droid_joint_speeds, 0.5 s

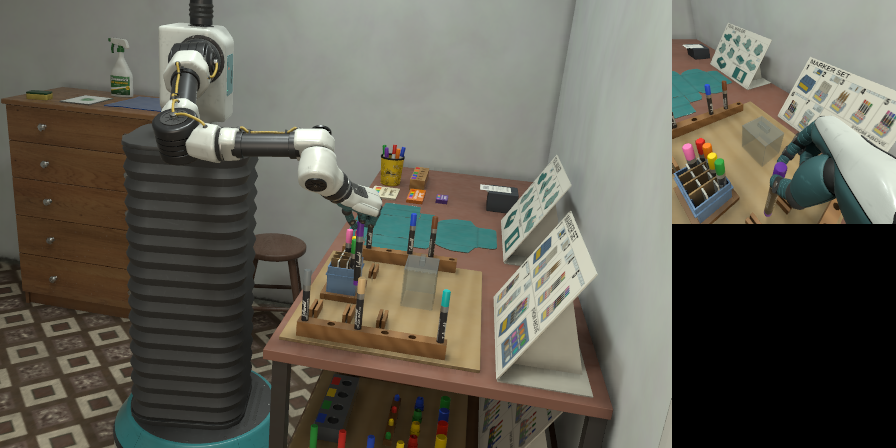R joints 6 68 86 109 -60 -21, 451 -457 250, 1 48 -88, 95 26 15, 3, tips 16 35 124, 16 61 125, 7 45 63, -10 42 56, -22 42 51. Torso joints 455. Base. Camera 411 -1879 731, -1 95 -32, 100 3 7

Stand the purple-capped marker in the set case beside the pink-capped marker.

[0.15, -0.11, 0.20, 0.06, -0.53, -0.19, 1.00, 0.000, 0.000, 0.000, 0.000, 0.000, 0.000, 0.000, 0.000, 0.000, 0.000, 0.000, 0.000, 0.000, 0.000, 0.000, 0.000, 0.000, 0.000, 0.000]
